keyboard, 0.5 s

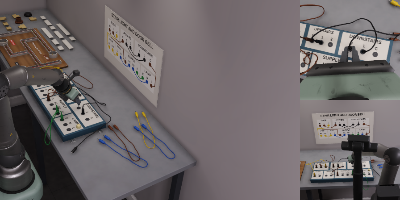R -265 1085 1427, 34 85 40, 77 0 -64, 11. Base. Camera 1168, 5 59 80, 100 -9 0

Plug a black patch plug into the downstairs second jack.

> a1 f12 s1 x11
